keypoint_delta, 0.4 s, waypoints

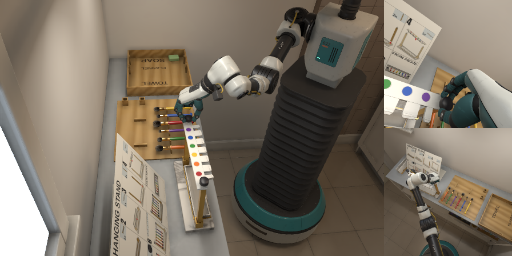R 31 757 870, 1 100 0, -100 1 8, 20, tips 15 29 124, 24 62 126, 6 65 126, -10 40 62, -21 39 56. Base. Camera 1016, 4 68 73, 100 -6 0

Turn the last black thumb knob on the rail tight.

R501500500481500493517500510t501514496i499493498m500490496r500501495l500501497 B500500500
